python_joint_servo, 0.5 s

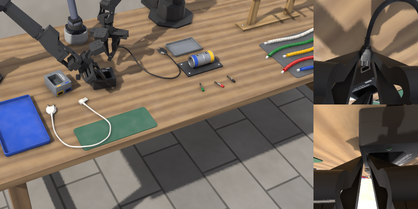R joints 47 18 116 77 19 -96, 351 -63 849, 20 69 -70, -96 28 0, 7. L joints 72 24 89 -12 60 28, 245 28 858, 20 -6 -98, 74 66 12, 18. Camera 1464 -692 1910, -57 46 -68, 58 82 6
right.servo_j([0.818, 0.307, 2.017, 1.344, 0.338, -1.668])
right.gripper.move(0.007)
left.servo_j([1.249, 0.427, 1.551, -0.202, 1.051, 0.482])
left.gripper.move(0.018)

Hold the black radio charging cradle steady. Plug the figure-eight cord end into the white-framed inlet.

right.servo_j([0.819, 0.306, 2.017, 1.336, 0.335, -1.654])
right.gripper.move(0.000)
left.servo_j([1.318, 0.485, 1.564, -0.349, 0.938, 1.218])
left.gripper.move(0.008)
